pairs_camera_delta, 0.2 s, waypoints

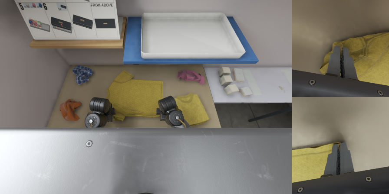R 110 129 761, 0 44 90, 0 90 -44, 3. L -225 130 734, 0 43 90, -16 -89 43, 4. Base. Head 0 64. Camera 1520, 0 -44 -90

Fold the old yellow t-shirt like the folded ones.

R: position x=+0 y=+0 z=+0 rotation rx=-0.1 ry=+0.0 rz=+0.0 grip=-3 | L: position x=+0 y=+5 z=-13 rotation rx=+0.0 ry=-1.6 rz=-3.2 grip=-3 | base forward=+0 left=+0 turn_left=+0.0 | head pan=+0.0 tilt=-0.1
